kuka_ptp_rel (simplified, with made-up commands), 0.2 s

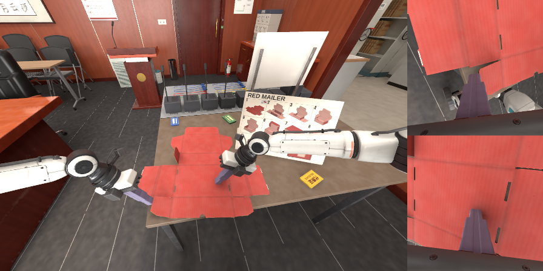R joints 82 42 -108 100 94 -45 56, 448 -90 16, 4 44 -90, -5 -90 -44, 0. L joints 85 62 -111 113 98 -50 40, 378 184 29, -3 -42 -91, -6 -90 42, 0. Torso joints 377. Base. Head -4 42. Camera 151 -4 553, 74 -5 -67, -7 -100 0

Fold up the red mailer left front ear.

R: PTP_REL {A1 -0.32, A2 -0.19, A3 -0.06, A4 -0.37, A5 -0.05, A6 0.21, A7 -0.19}
R: GRIP(0.5)
L: PTP_REL {A1 3.76, A2 -4.38, A3 -0.75, A4 3.07, A5 -4.97, A6 -2.75, A7 10.82}
L: GRIP(0.4)
SET_torso({t1 2.6})
